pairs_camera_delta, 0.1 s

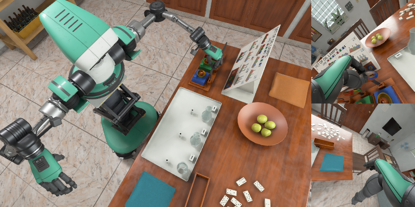R -309 238 657, 9 47 88, 53 73 -44, 96, tips 15 -12 123, 21 106 124, 4 106 125, -13 107 122, -28 104 102. L 340 -217 1102, 20 52 83, -87 -31 40, 0, tips 15 -38 124, 23 -51 125, 6 -52 125, -10 -42 56, -22 -41 51. Base. Camera 1092, -10 -47 -88

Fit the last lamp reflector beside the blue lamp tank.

R: position x=+0 y=+0 z=+0 thumb thumb_x=+0 thumb_y=+0 thumb_z=+0 index index_x=+0 index_y=+0 index_z=+0 ring ring_x=+0 ring_y=+0 ring_z=+0 | L: position x=+0 y=+2 z=+5 rotation rx=-0.6 ry=-0.8 rz=-0.2 thumb thumb_x=+1 thumb_y=-10 thumb_z=-3 index index_x=-2 index_y=+6 index_z=-2 middle middle_x=+0 middle_y=+4 middle_z=-2 ring ring_x=+0 ring_y=+0 ring_z=+0 little little_x=+0 little_y=+0 little_z=+0 | base forward=+0 left=+0 turn_left=+0.0
